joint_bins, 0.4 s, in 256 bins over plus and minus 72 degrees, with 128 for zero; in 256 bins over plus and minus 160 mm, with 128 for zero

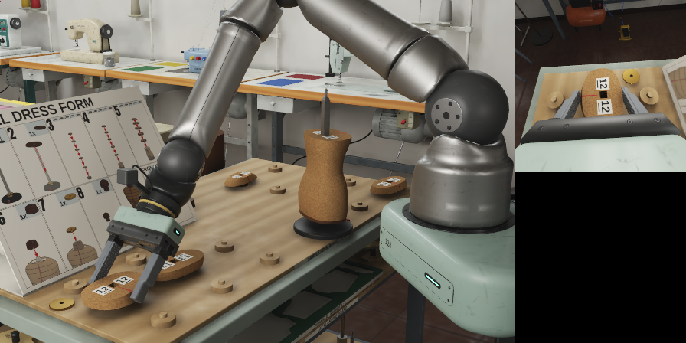R joints 60 56 39 117 69 14 32, 547 -98 39, 53 47 -70, 67 -74 0, 77. Torso joints 570. Base. Camera 580 881 492, -24 -93 -27, -97 25 -1

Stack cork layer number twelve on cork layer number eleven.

126 106 118 134 115 149 145 160 128 128 128 128
